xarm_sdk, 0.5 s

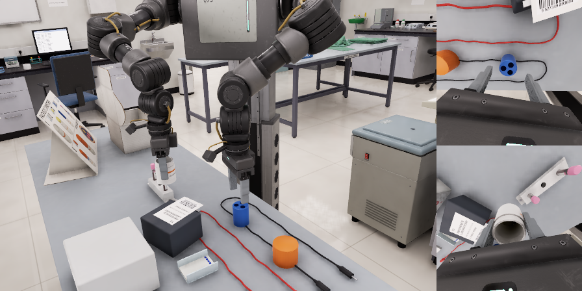R 518 -56 133, 0 0 -100, -88 -48 0, 56. L 515 175 101, 0 0 -100, -72 -70 0, 70. Base. Camera 1265 486 580, -83 -40 -38, -41 91 -6
right.set_servo_cartesian([517.9, -55.8, 133.0, -180.0, -0.1, -61.1])
right.set_gripper_position(436)
left.set_servo_cartesian([515.1, 174.8, 101.4, 180.0, 0.1, -45.9])
left.set_gripper_position(541)
base.move(0.0, 0.0, 0.0)

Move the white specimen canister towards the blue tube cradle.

right.set_servo_cartesian([455.0, 11.6, 54.5, -180.0, 0.0, -61.2])
right.set_gripper_position(399)
left.set_servo_cartesian([515.3, 174.9, 101.6, 180.0, 0.0, -45.9])
base.move(0.3, 0.0, 0.0)
